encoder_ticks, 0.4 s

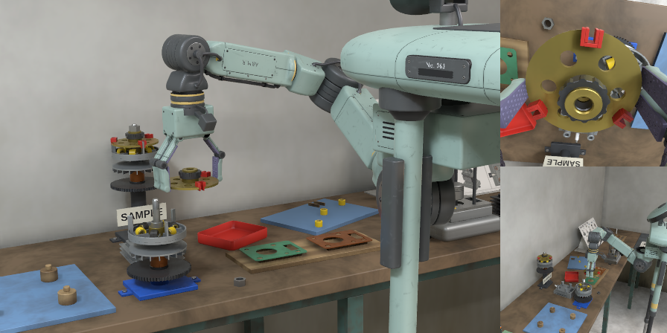R joints 19 114 -68 106 -61 102 -86, 546 275 1010, 1 0 -100, -2 100 0, 107. Torso joints 585. Base. Camera -822 1003 1377, 83 -52 -21, -54 -84 -3
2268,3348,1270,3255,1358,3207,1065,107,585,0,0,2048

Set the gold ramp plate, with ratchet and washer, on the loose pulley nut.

2364,3315,1310,3387,1375,3191,1101,98,586,0,0,2048
